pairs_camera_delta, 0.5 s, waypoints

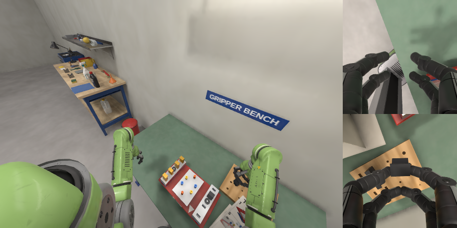R 391 360 630, 1 76 65, -32 -61 72, 23, tips 18 -18 146, 18 21 147, -18 6 142, -18 -3 142. L -233 302 722, 0 77 64, 90 -28 33, 33, tips 18 24 147, 18 -25 147, -18 -25 147, -18 25 146. Base. Camera 904, 0 -77 -64

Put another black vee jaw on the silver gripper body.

R: position x=-117 y=+6 z=-4 rotation rx=-0.9 ry=-20.8 rz=-16.9 grip=-15 thumb thumb_x=+1 thumb_y=+28 thumb_z=-14 index index_x=+0 index_y=-40 index_z=-22 middle middle_x=+0 middle_y=-24 middle_z=-14 ring ring_x=+0 ring_y=+23 ring_z=-15 | L: position x=+1 y=+0 z=+0 rotation rx=+0.1 ry=-0.2 rz=+0.2 grip=-1 thumb thumb_x=+0 thumb_y=+1 thumb_z=+0 index index_x=+0 index_y=+0 index_z=+0 middle middle_x=+0 middle_y=+1 middle_z=+0 ring ring_x=+0 ring_y=-1 ring_z=+0 | base forward=+0 left=+0 turn_left=+0.0
